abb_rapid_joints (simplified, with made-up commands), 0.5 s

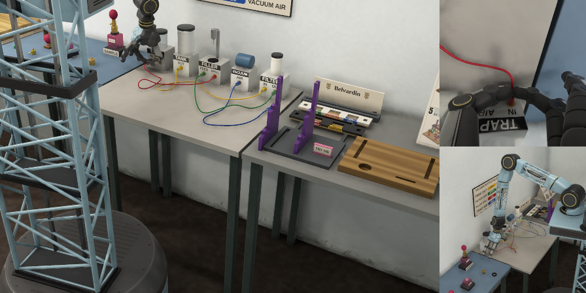R joints 13 67 13 111 33 -7 -124, 647 17 36, 17 11 -98, 12 98 14, 0, tips 0 -12 158, 30 100 174, 0 8 161, -30 100 174. Torso joints 728. Camera -1152 -865 830, 82 25 -52, 31 -95 3
MoveAbsJ [13.4,67.1,13.1,111.1,32.8,-7.4,-124.2], v10, fine, tool0;
g_MoveTo 0.0;
Set_thumb [0.0,-12.4,157.8];
Set_index [30.3,100.0,173.7];
Set_middle [0.0,8.2,161.2];
Set_ring [-30.3,100.2,173.7];
Set_torso [728.2];

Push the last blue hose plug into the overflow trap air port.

MoveAbsJ [13.4,67.0,13.2,111.3,32.7,-7.6,-124.2], v10, fine, tool0;
g_MoveTo 15.2;
Set_thumb [0.0,-20.4,158.2];
Set_index [30.3,124.4,157.5];
Set_middle [0.0,18.3,160.1];
Set_ring [-30.3,124.4,156.6];
